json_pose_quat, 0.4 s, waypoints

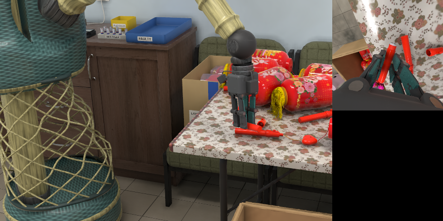R 433 -1011 822, -4 -13 -99, 97 23 -7, 21. Camera -301 -2278 1450, 33 87 -37, 92 -38 -5
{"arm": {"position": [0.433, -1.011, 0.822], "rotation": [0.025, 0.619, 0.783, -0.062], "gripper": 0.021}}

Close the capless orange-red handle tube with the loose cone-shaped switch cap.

{"arm": {"position": [0.462, -0.994, 0.824], "rotation": [0.037, 0.770, 0.631, -0.086], "gripper": 0.000}}
